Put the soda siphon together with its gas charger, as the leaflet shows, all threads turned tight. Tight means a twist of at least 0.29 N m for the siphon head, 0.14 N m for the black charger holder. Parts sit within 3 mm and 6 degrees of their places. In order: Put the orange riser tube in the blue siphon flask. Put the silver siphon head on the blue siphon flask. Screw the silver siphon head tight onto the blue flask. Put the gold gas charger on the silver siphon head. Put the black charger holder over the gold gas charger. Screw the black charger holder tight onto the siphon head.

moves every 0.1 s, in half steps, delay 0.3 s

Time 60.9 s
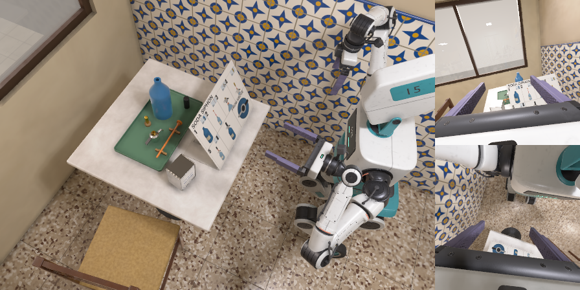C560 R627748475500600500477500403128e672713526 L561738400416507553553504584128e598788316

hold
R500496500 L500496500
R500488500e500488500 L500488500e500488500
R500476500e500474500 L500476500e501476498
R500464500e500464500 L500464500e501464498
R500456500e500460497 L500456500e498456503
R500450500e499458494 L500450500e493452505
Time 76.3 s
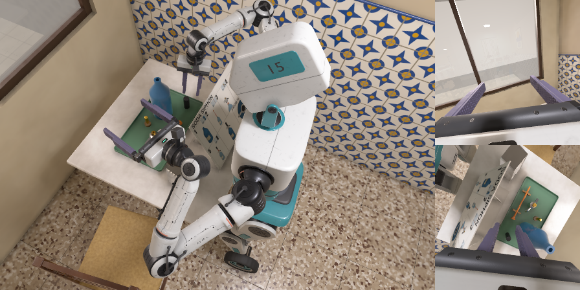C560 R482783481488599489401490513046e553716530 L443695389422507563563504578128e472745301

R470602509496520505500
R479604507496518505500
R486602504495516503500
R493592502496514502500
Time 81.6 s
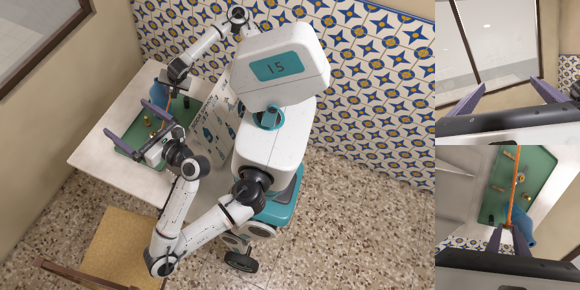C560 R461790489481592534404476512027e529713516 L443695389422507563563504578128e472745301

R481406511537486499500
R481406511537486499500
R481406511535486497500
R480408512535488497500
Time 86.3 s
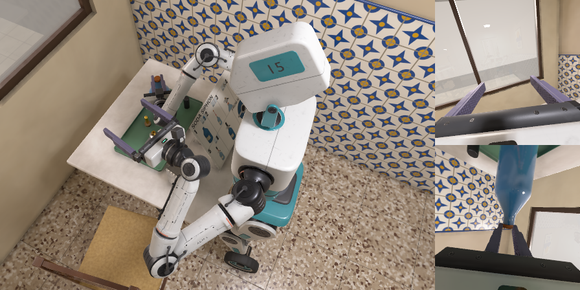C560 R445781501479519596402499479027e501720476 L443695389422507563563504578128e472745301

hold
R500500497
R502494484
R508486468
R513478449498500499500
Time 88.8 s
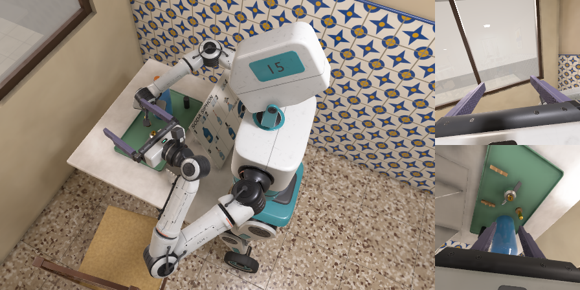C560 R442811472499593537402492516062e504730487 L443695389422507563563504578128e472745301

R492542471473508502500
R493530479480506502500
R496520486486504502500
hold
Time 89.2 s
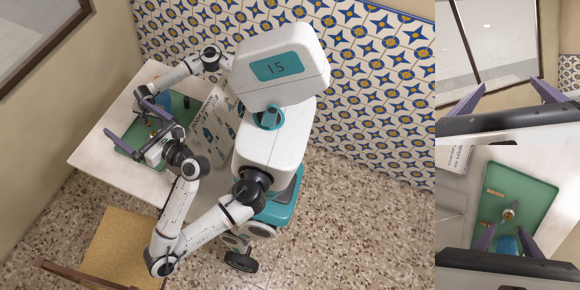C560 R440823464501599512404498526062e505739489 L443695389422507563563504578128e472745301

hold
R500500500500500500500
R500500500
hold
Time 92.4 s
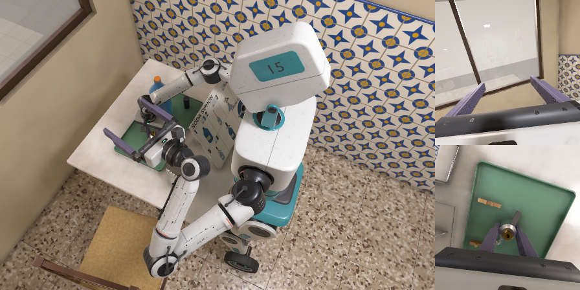C560 R439844460500600501404500529043e505752486 L443695389422507563563504578128e472745301

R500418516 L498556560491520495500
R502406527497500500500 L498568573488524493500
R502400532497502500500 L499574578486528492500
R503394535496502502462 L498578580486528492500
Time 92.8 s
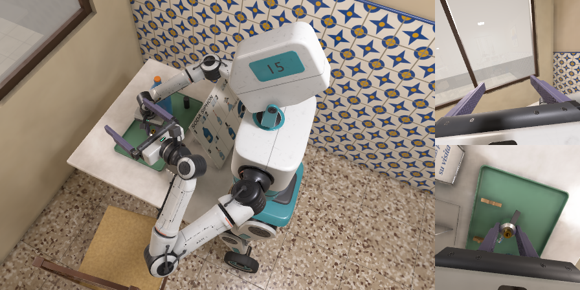C560 R439836461500600500404499529044e506748489 L443700395427510568568506573128e471748302

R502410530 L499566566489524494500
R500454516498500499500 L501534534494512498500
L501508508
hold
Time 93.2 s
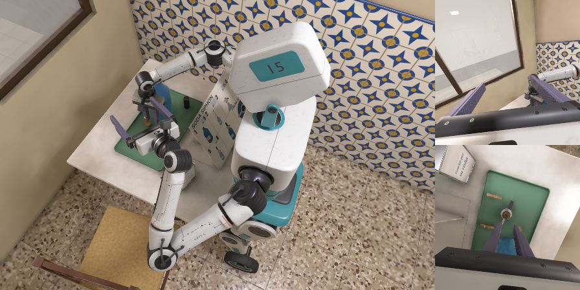C560 R439814468498600498405499530033e509736498 L443716411442521579581508558128e470756308

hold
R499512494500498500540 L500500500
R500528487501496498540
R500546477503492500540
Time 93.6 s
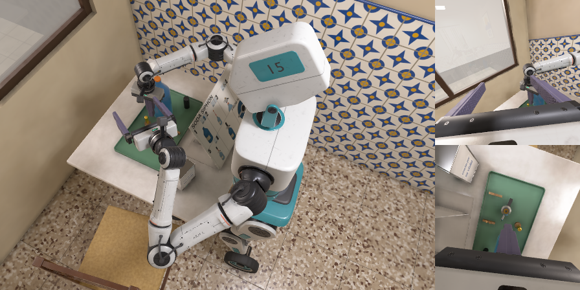C560 R439808469498600497405499530000e510734500 L443720416447524581584509553128e470758310

R500558472503490500540
R500564472503490500540
R498558473503490500540
R499544479501492498526
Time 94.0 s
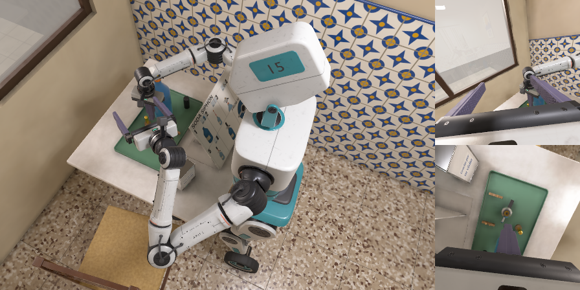C560 R439814467499600498404499527000e509736497 L443720416447524581584509553128e470758310

R500528487501496498500
R499514494
hold
hold
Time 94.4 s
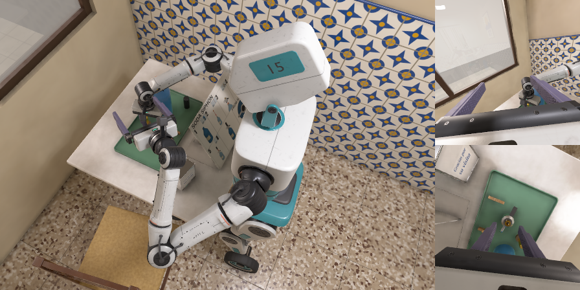C560 R439826461500600500402500520062e506743492 L443720416447524581584508553128e470758310

hold
hold
R500510500
R500526500500498500500
R501542498
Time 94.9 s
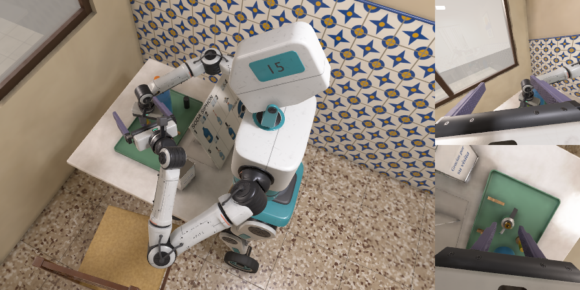C560 R439828460500600500402500520062e506744490 L443720416447524581584509553128e470758310

R498550499
R498550499500500503500
R500542500
R500532500
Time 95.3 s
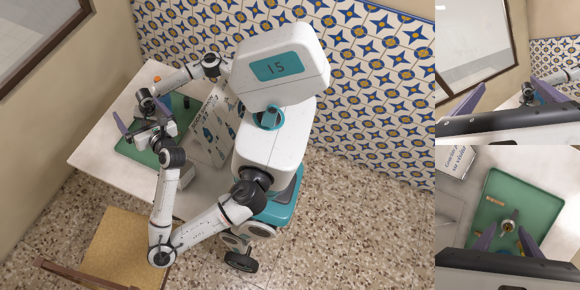C560 R439834460500600500402500519062e506746489 L443720416447524581584508553128e470758310

R499520502500500500500
R500510500
R500504500
hold
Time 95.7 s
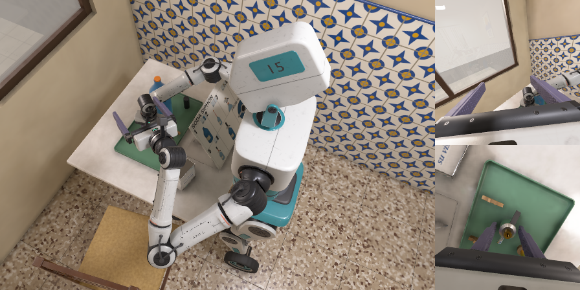C560 R439843460499600500402499519062e506751487 L443720416447524581584509553128e470758310

R500500500500500500460
R500498500500500500460
R500498500500500500460
R500500500500500500460
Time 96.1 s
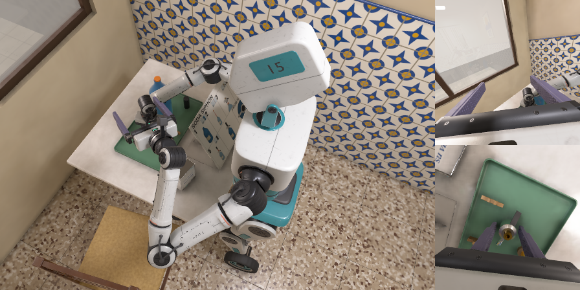C560 R439844460500600500402500519062e506752486 L443720416447524581584509553128e470758310

R500500500500500500490
R500500500500500500490
R500500500500500500490
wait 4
R500482500
R500462503 L500502503
R498436509 L503512512498504499500
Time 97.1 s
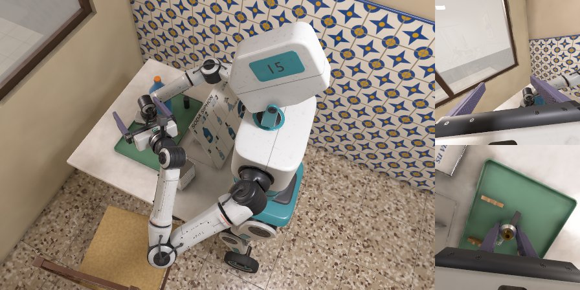C560 R439843460500600500402500519043e506752486 L443720416447524581584508553128e470758310

R502418514497500500500 L504526524497508495500
R501404524 L506544541497512490500
R502398532496502502500 L509560556496516489500
R501394537 L510572564493520487500
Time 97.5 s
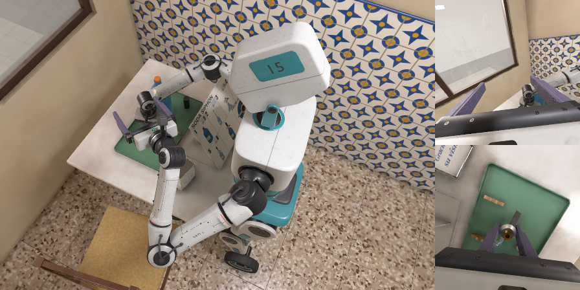C560 R439836461499600500402499519043e506748489 L443721417448525582585508552128e470759310

R501394537497502500500 L511578570492522484500
R501394534496500499500 L511580573494524485500
R503394535496500502500 L511582573494522485500
R501394537496502502500 L511582573494520488500
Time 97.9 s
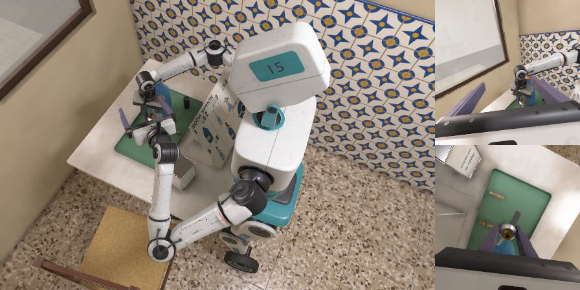C560 R439814468497600498402498520043e510737499 L445734428460532586591503541128e470764316

R503398538 L509582572495518491500
R503410541 L505582568493518492500
R507426549500500500500 L503582567494516495500
R513452564503498500500 L500582567496514499500
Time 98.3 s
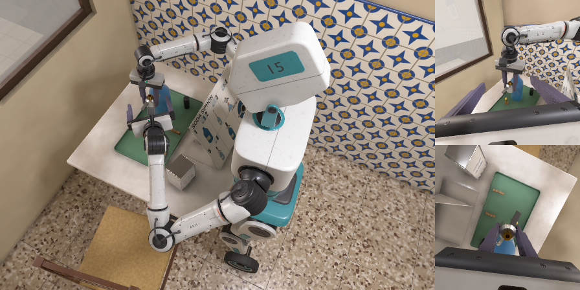C560 R440791475496600495402497520043e513726504 L447751444479539589596494526128e470771325

R521478576505498497500 L500584567497512500500
R523496574507498495500 L497584564496508502500
R517504562508498496500 L496584563496506505500
R510514539 L494584562497506508500
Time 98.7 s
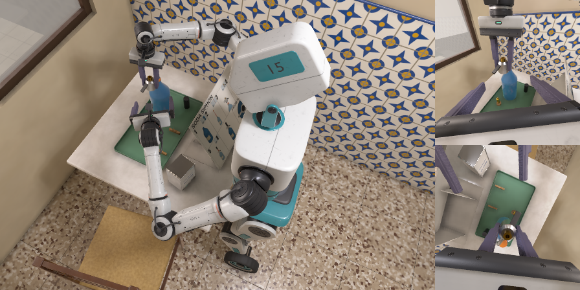C560 R442775486496600495402497520043e517719506 L448770459492544590599491513128e471776335

R505518517504500498500 L494584559498506509500
R500514503 L493574553498506509500
L493562543498504506500
L493542531499502504500
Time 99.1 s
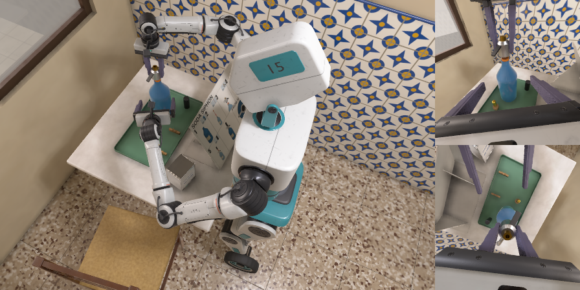C560 R446775499499600499402499519043e520720510 L448788474496546589600494507128e473781346

L497528520499502504500
L498512509
L499504502
hold
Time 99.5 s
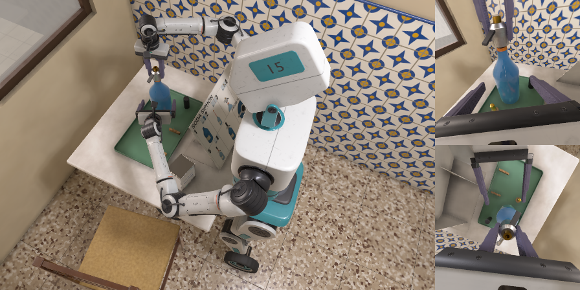C560 R446777500500600500402500519043e520720510 L447802484498547588600499503128e476783355

hold
hold
L499506514
L496514530
L497524546500498500500
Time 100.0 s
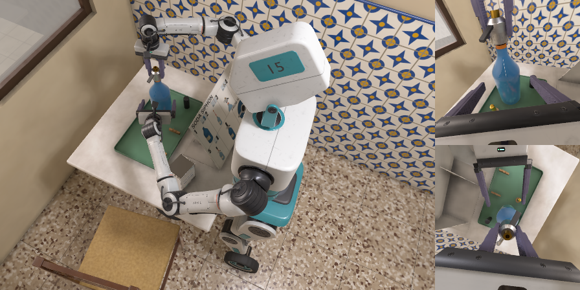C560 R446777500500600500402500519043e520720510 L446804485497547588600500503128e476783356

L495530555
L494530556
L496526550
L497520539
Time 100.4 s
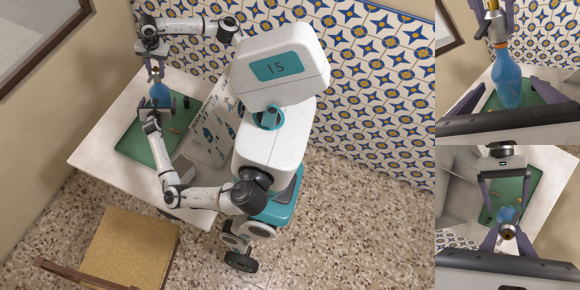C560 R446777500500600500402500519043e520720510 L446808492497547588600500503128e477782362

L498514524
L498506512
hold
hold
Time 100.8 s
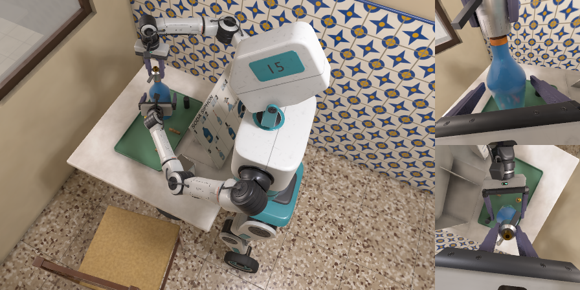C560 R446777500500600500402500519043e520720510 L445813502497547588600500503128e480780375

L500500500500500500460
hold
hold
hold
hold
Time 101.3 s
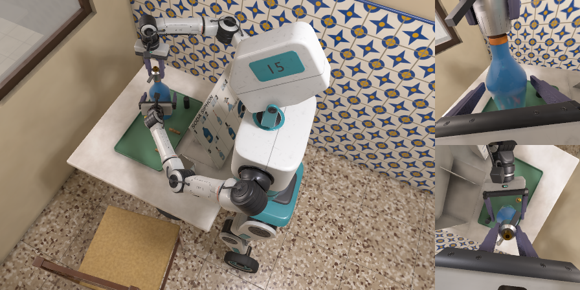C560 R446777500500600500402500519043e520720510 L445814503497547588600500504128e481779376

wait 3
R500506500
R500514500
R500516500
R499514502
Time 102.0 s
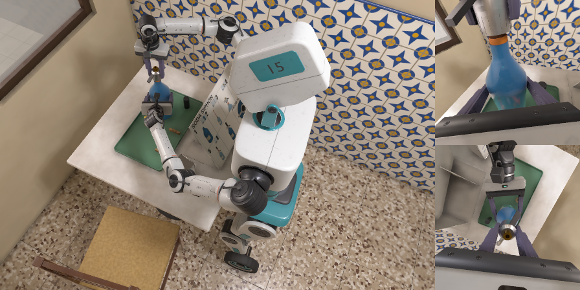C560 R446777500500600500402500519043e520720510 L445814503497547588600500504096e481779377

R499510502
R500508500
R500508500
R500512500
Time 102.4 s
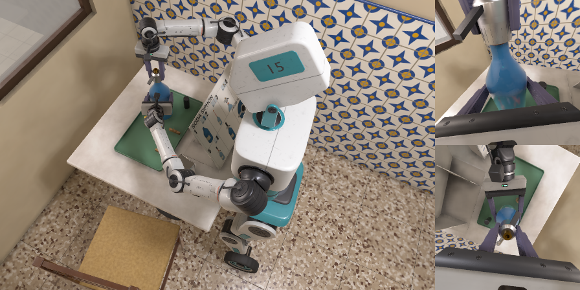C560 R446780500500600500402500519043e520722510 L445814503497547588600500504096e481779377

hold
hold
hold
hold
